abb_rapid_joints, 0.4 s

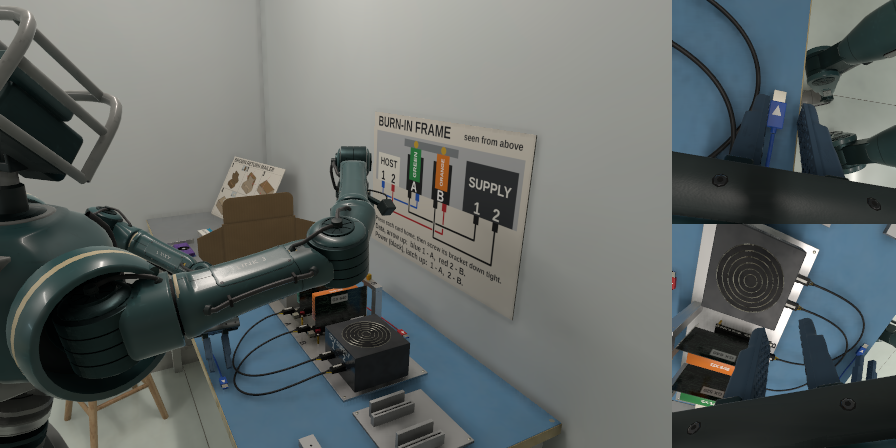R joints 99 24 -82 65 -88 105 117, 565 -163 289, -1 -1 -100, -97 -26 1, 26. L joints 72 41 -100 104 -70 49 -65, 357 40 44, -26 -60 -76, -92 39 1, 25. Torso joints 421. Base. Camera -122 -772 669, 69 66 -31, 69 -72 0
T_ROB_R: MoveAbsJ [98.7,24.4,-81.6,65.2,-87.8,104.8,116.7], vmax, fine, tool0;
T_ROB_R: g_MoveTo 26.0;
T_ROB_L: MoveAbsJ [72.5,41.4,-100.4,104.4,-70.3,48.8,-65.5], vmax, fine, tool0;
T_ROB_L: g_MoveTo 25.1;
Set_torso [420.6];
Set_base [0.0,0.0,0.0];

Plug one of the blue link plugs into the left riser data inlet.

T_ROB_L: MoveAbsJ [69.3,39.8,-101.1,101.2,-71.6,46.5,-67.0], vmax, fine, tool0;
T_ROB_L: g_MoveTo 22.8;
Set_base [0.1,0.0,0.0];
